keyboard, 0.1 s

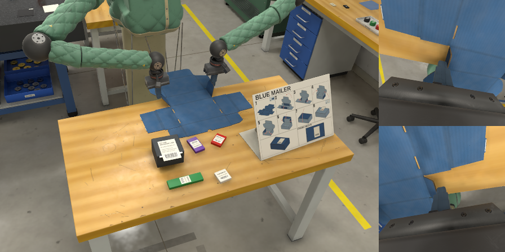R -113 1115 1408, 5 100 2, -92 5 -38, 0. L 169 1114 1525, -5 100 -2, -92 -5 -38, 0. Base. Camera 1177, 3 68 73, 100 -4 0

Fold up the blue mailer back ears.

R> d11 w5 i1 l2 L> a11 s5 j1
